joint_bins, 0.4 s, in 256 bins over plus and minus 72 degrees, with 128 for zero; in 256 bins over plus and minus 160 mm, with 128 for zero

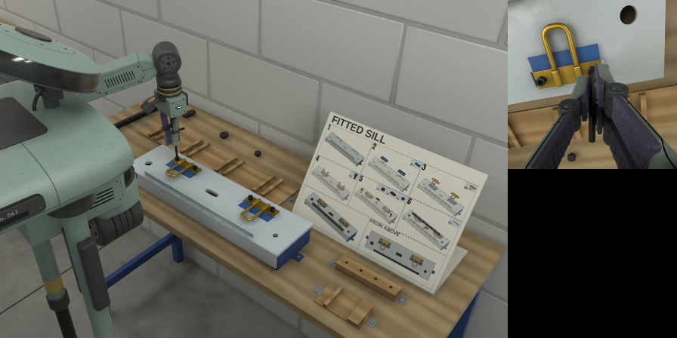R joints -95 103 66 117 67 105 156, 546 220 141, -1 0 -100, 6 100 0, 5. Torso joints 618. Base. Camera -156 -898 976, 54 60 -59, 75 -67 1

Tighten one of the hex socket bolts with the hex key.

129 128 126 127 128 130 137 0 128 128 128 128
